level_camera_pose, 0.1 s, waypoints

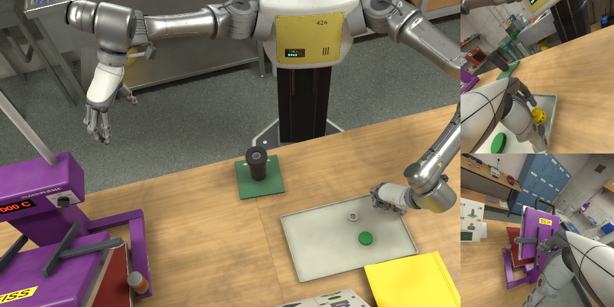R -363 816 654, 0 100 0, -54 0 -84, 104, tips 9 -10 133, 25 112 135, 7 113 135, -11 113 131. L 336 1301 624, -1 100 0, 81 0 -58, 26, tips 15 -21 123, 17 -80 124, 7 -47 80, -11 -43 72. Camera 1321, -10 83 55, 99 12 0
R409704414500600500446500416104t500500500i500500500m500500500r500500500 L584825406499600500581500442026t500500500i500500500m500500500r500500500

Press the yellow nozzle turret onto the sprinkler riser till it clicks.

L584825406499600500581501442019t501495500i500505500m501500500
